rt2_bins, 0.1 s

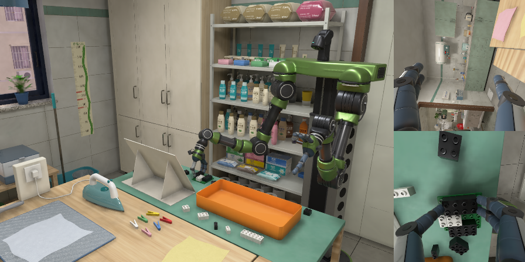R 571 -391 35, -2 -1 -100, -95 -31 2, 57, tips 0 -36 144, 12 38 147, -12 38 147. L 603 356 407, 97 25 0, 0 0 -100, 126, tips 0 75 145, 12 -74 147, -12 -74 147. Base. Camera 1526 1113 840, -51 -81 -29, -85 53 0

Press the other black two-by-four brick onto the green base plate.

0 128 128 125 128 128 128 169 128 128 128 128 128 128 128 128 128 128 128 128 128 128 128 0 128 128 128 128 128 128 128 128 128 128 128 128
